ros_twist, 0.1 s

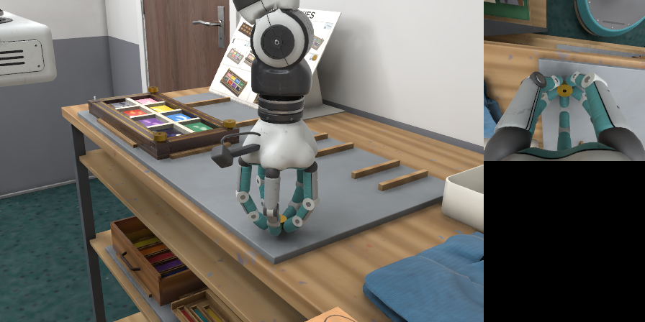R 382 -348 37, 0 1 -100, 74 67 0, 22, tips 0 -18 147, 17 -6 147, 11 15 147, -11 16 146, -17 -5 146. Base. Camera -13 -855 369, 52 78 -36, 83 -55 0

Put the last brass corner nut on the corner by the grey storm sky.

twist: {linear: {x: 0.004, y: 0.230, z: 0.161}, angular: {x: 0.08, y: 0.02, z: 0.53}}
gripper: {position: 0.007}
thumb: {thumb_x: 0.000, thumb_y: 0.000, thumb_z: 0.000}
index: {index_x: -0.011, index_y: 0.008, index_z: 0.000}
middle: {middle_x: 0.000, middle_y: 0.000, middle_z: 0.000}
ring: {ring_x: 0.000, ring_y: 0.000, ring_z: 0.000}
little: {little_x: 0.000, little_y: 0.000, little_z: 0.000}
cmd_vel: {linear: {x: 0.000, y: 0.000}, angular: {z: 0.00}}
